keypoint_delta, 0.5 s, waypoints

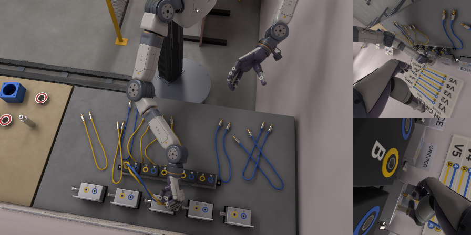R -64 1107 75, -67 43 -60, 67 0 -75, 0, tips 18 35 105, 19 56 108, 7 45 63, -10 43 56, -22 42 51. L 253 854 485, -16 -2 -99, 84 -52 -12, 96, tips 15 12 123, 21 -106 124, 4 -106 125, -13 -107 122, -28 -104 102. Base. Camera 1184, -1 92 38, 100 1 0

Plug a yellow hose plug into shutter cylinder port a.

R505504503t502518489i504481487m500500500r500500500l500500500 L500500500t500500500m500500500 B500500500
